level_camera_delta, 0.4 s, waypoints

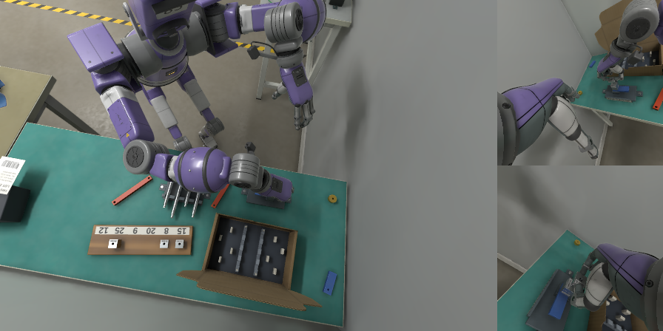R 131 699 154, 0 100 0, 98 0 -18, 11, tips 18 28 107, 18 64 109, 6 44 64, -10 43 55. L 149 553 360, 0 100 0, -57 0 82, 96, tips 15 12 123, 21 -106 124, 4 -106 125, -13 -107 122. Base. Camera 801, 6 94 32, 100 -7 0

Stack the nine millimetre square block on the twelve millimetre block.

R500507500500500500489t500508496i501489495m500500500r500500500 B500500500
